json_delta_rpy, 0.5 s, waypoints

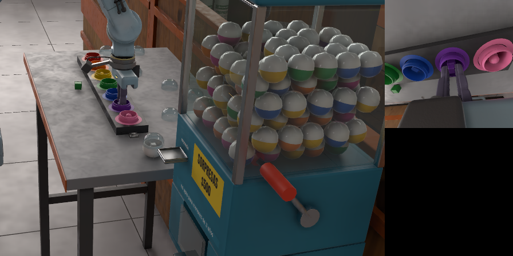R 501 34 49, 0 0 -100, 3 -100 0, 11. Base. Camera 111 -1442 703, 34 83 -43, 94 -34 8

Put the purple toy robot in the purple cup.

{"arm": {"position": {"x": -0.5, "y": 0.5, "z": -10.2}, "rotation": {"roll": 0.0, "pitch": -0.1, "yaw": 0.0}, "grip": 0.20}}
